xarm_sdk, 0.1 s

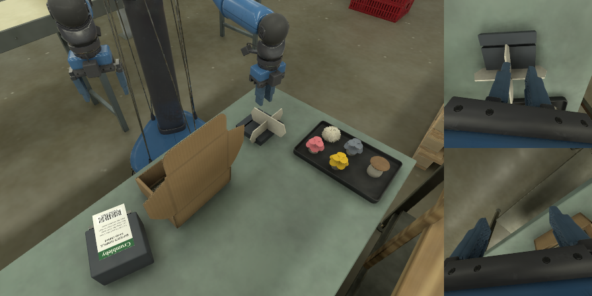R 464 -156 1021, 0 0 -100, 0 100 0, 94. L 524 299 933, 0 0 -100, -27 96 0, 26. Base. Camera 1118 -2 1476, -62 17 -77, 28 96 -2
right.set_servo_cartesian([463.6, -155.9, 1021.3, 180.0, 0.0, 180.0])
right.set_gripper_position(850)
left.set_servo_cartesian([524.5, 299.1, 933.3, -179.7, 0.0, -164.4])
left.set_gripper_position(235)
base.move(0.0, 0.0, 0.0)

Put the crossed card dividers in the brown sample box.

right.set_servo_cartesian([463.7, -155.9, 1021.2, 180.0, 0.0, 180.0])
left.set_servo_cartesian([509.4, 305.3, 936.0, -179.7, 0.0, -173.4])
